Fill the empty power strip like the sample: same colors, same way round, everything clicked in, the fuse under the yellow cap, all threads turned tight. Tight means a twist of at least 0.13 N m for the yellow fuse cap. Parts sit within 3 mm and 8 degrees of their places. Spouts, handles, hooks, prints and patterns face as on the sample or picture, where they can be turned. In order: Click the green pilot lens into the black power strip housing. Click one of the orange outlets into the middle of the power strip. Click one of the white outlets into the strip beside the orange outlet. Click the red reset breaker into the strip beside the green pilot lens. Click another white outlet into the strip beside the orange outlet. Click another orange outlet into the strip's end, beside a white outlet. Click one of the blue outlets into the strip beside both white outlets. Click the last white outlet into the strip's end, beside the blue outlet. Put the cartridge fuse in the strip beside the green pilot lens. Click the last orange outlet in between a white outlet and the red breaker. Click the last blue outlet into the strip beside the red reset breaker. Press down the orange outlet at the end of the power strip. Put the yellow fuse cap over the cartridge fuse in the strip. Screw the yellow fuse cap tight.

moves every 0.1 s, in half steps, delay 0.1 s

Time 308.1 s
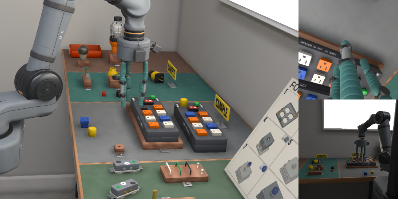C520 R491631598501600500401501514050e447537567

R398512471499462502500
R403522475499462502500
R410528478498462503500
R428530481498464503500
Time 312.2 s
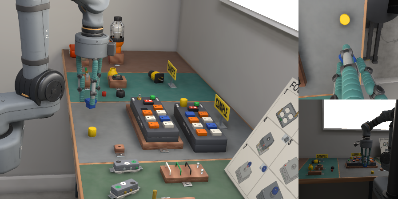C520 R463628591499600499444499417032e429534547

R521500506503462500500
R523502506503462500500
R523500506500462500500
R525500507500462500500
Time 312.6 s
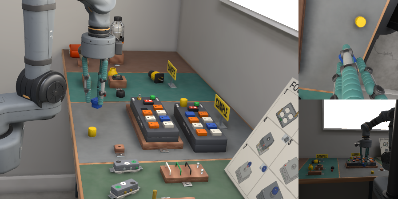C520 R468628592499600499471499404032e433534548

R527500508500462500500
R528500507501462498500
R529500508501462498500
R528500509501462498500
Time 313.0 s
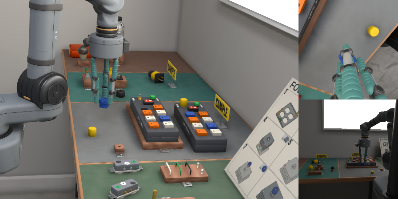C520 R474628594499600499500499400032e438534551

R529502508500462500500
R528502507500462500500
R528500507500462500500
R529500508501460498500
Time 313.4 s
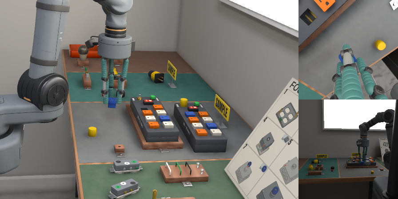C520 R480628595499600499529499404032e443535553

R529500508501460498500
R529500508501462498500
R528500507500462500500
R528500507500462500500
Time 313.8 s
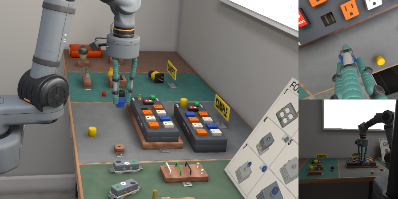C520 R486628597500600499556500417032e448536555

R528500509500462500500
R528500509500462500500
R529500508501462498500
R528500507501462498500
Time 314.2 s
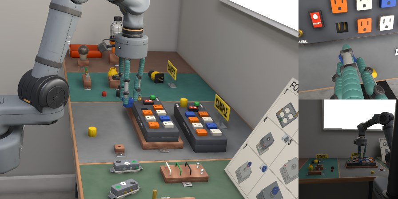C520 R492628599499600499577500437032e453538558

R528500507501462498500
R525500507500460500500
R523500506500460500500
R522500507500462500500
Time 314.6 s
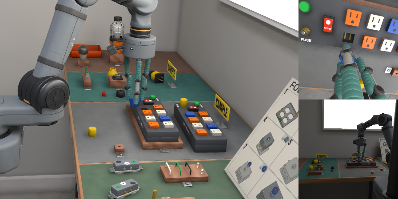C520 R498629600499600499593501462032e457540560

R521500506500462500500
R519500505501462498500
R515500504501462498500
R513500503500462500500
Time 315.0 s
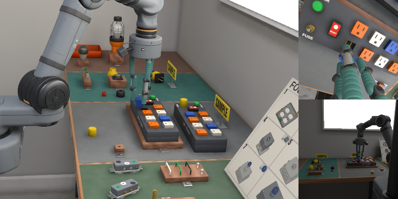C520 R502629602499600500600500490032e461542562

R512500504500462500500
R512504504500460500500
R509504502500460500500
R507504501500462500500
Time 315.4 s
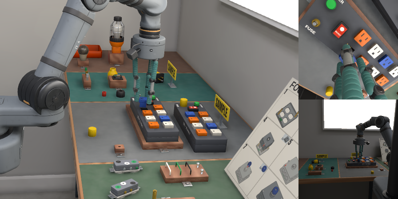C520 R505629602499600499598501520032e463543563

R506506499500464500500
R504506501500474500500
R502502501501484498500
hold
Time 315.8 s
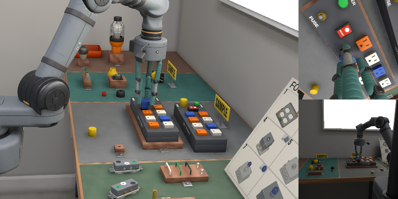C520 R506630602499600499591501542032e464544563

hold
hold
R500502500499500502500
hold
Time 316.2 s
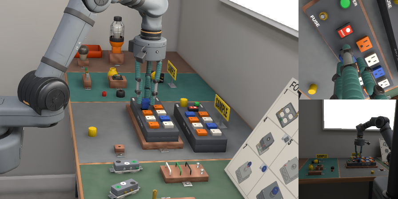C520 R506630602500600500590500544032e464544562

hold
R502502501500500497500
R500506503
R499510502
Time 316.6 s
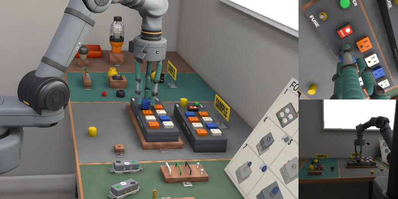C520 R506631603500600499590500544032e464544563

R500512500
R500514500
R500516500
R500518500
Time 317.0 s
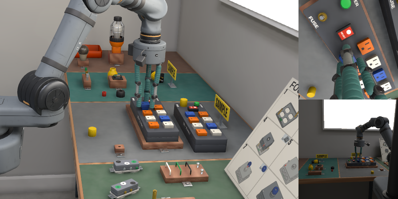C520 R506633603500600499590500544032e464544563

R500516500
hold
hold
R500514500
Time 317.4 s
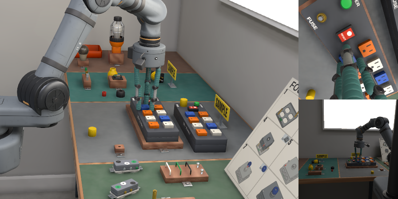C520 R506635603501600499590500544032e465545564

R500524500
R502532501
R503538500
R503542500
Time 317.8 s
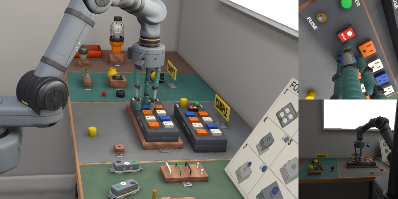C520 R506636603501600500590500544032e465545564

R503538500
R503520500
R503502500
R500498500
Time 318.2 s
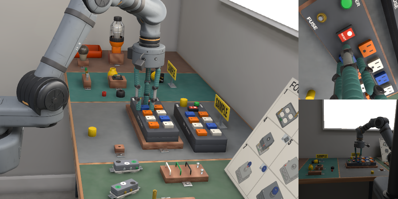C520 R506636603501600499590500544032e465545564

R500496500
hold
hold
R500498500498500499510
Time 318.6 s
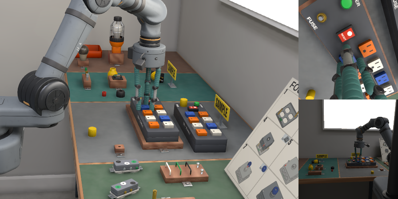C520 R506636603500600499590500544032e465545563

R500498500498500499509
hold
hold
hold
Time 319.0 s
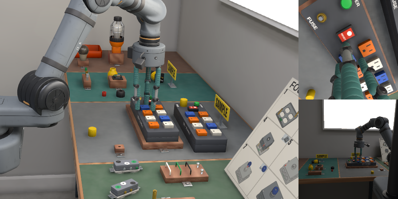C520 R506635603501600499590500544041e465544564

R500500500
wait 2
R500492497
R501480493502502501500
R505470478502510501500
R509466459500518500500
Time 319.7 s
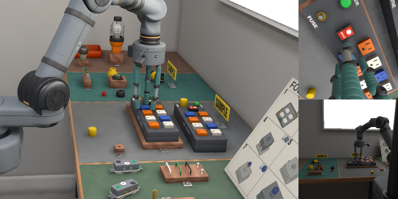C520 R506633602501600499590500543041e464544563

R512476436500528500500
R515492420502534501500
R517502411502538501500
R518508412500538503500
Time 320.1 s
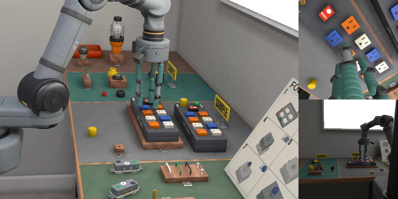C520 R508628590500600500597500525041e463541554

R516512421499534502500
R514516434499528502500
R506512457500518500500
R503508477500510500500
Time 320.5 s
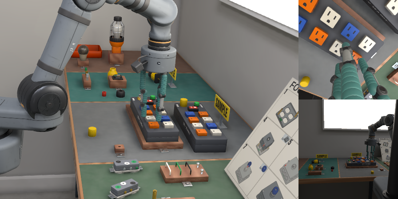C520 R512631572499600500600501500041e463540544

R502504491
hold
hold
hold
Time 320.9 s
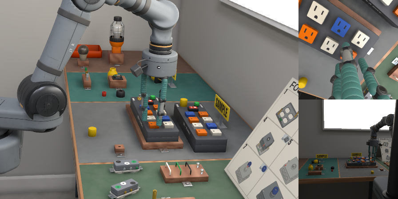C520 R512632569499600500600501495041e463540543

R502506501
R503512502498502499500
R502516501
R500514500
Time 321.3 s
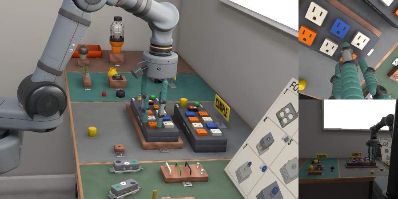C520 R513633569500600500600500494041e463540543

R498512499
R500508500
hold
hold
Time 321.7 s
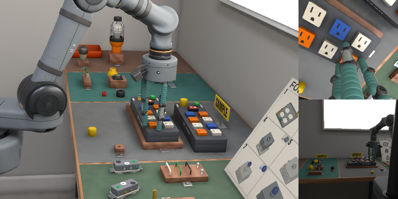C520 R513636569500600499600500494041e464540544

R500500500500500500479
hold
hold
hold
hold
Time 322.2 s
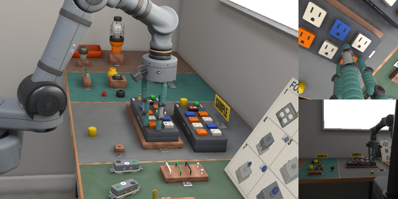C520 R513636569500600499600500495034e464540544

hold
hold
hold
hold
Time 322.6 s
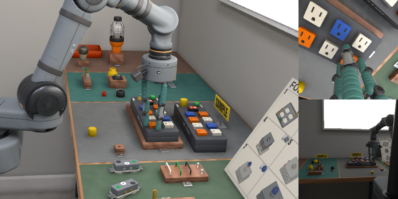C520 R513636570500600499600500496033e464540544

hold
hold
hold
hold
R500500497
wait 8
R500500500500500500500
hold
hold
R500500500500500500510
R500500500500500500508
hold
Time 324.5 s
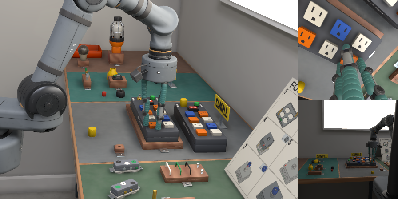C520 R513636569500600499600500496034e464540544

R500500500
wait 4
R497492500
R494482501500496500500
R479472501500484500500
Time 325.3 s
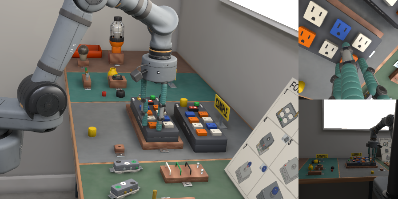C520 R512635569500600500600500496041e464540543

R461468505498472499500
R434478506498466499500
R414492509499462502500
R404504509500460503500
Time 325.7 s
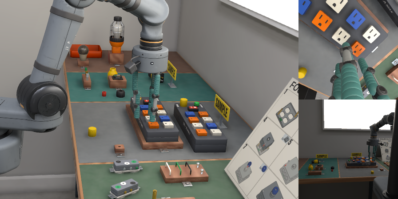C520 R504629570501600499599499514041e455537541

R400512510500460503500
R397524511499462502500
R400534510499462502500
R414538509500462503500
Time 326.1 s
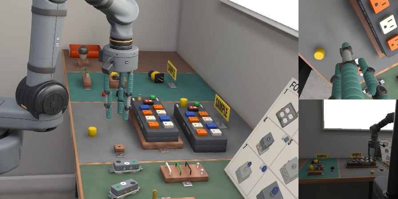C520 R483632572501600499591499542041e442534535

R434536506500464503500e493500489
R458528505500474503500e505500494
R478516503500484503500e506500499
R490506503500492503500e504500501
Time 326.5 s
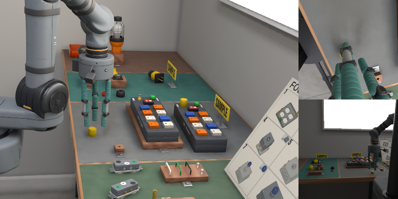C520 R468639574501600499577500564041e439534532

R497502500
hold
hold
R502510501
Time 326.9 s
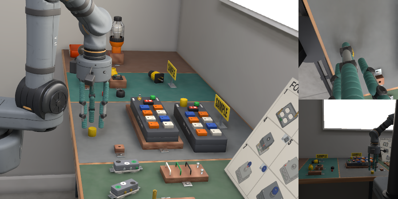C520 R467640574500600499575501566041e440534532

R502518501502500501500
R503520500
R501518498
R500514500
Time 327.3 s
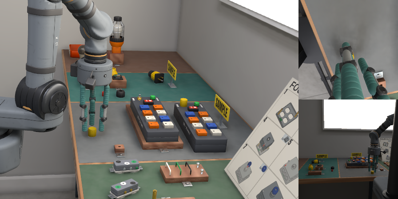C520 R467643574499600500575501566041e441534534

R499510502
hold
hold
R500500500
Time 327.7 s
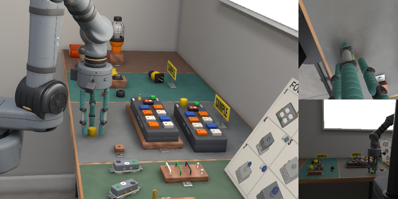C520 R467645574499600500575501566041e442534535

R500500500500500500470
hold
hold
hold
hold
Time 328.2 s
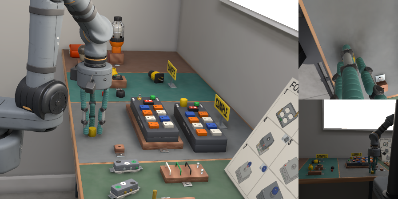C520 R467645574499600500575501566027e442534535

hold
hold
hold
hold
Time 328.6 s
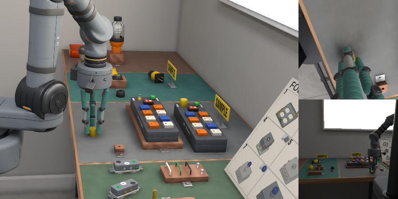C520 R467645574499600500575501566024e442534535

hold
R503488505500498500500
R510472513500494500500
R519450525500488500500
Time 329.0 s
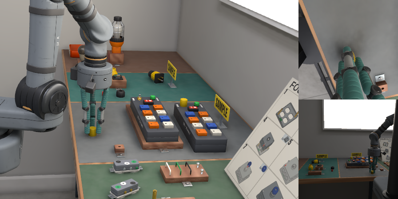C520 R467645574499600500574501567023e442534535

R524436537500482500500
R535430553500476500500
R543436565498472499500
R550456575498470499500
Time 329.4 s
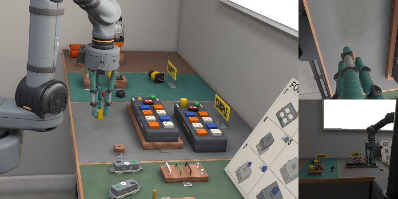C520 R472632582499600500565501576023e442534537

R554476580500470500500
R555490582501468498500
R555500582501468498500
R554502583501468498500
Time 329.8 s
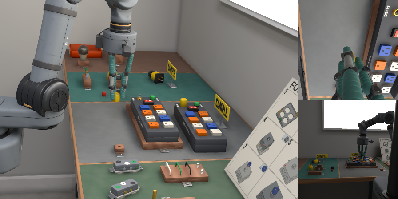C520 R484625599499600499546502589023e451537552

R555502582501470498500
R550504572502470497500
R543506565502472497500
R534504550501478498500
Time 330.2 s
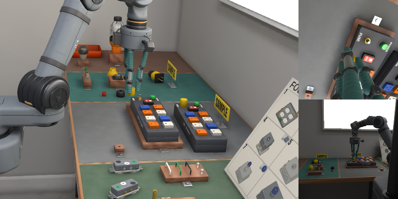C520 R495626616499600499525502597023e460545569

R526506538501482498500
R517506524501488498500
R509502512
R503500505
